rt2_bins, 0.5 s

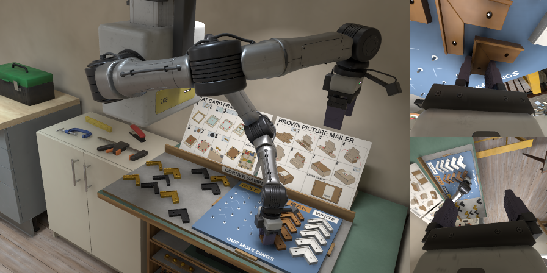R 584 -35 589, 0 0 -100, 0 -100 0, 94. L 419 106 40, 0 1 -100, 71 -71 0, 29. Base. Camera 732 -906 902, -46 78 -43, 84 53 7

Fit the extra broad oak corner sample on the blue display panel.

0 128 128 128 128 128 128 0 128 128 128 129 129 128 135 128 128 128
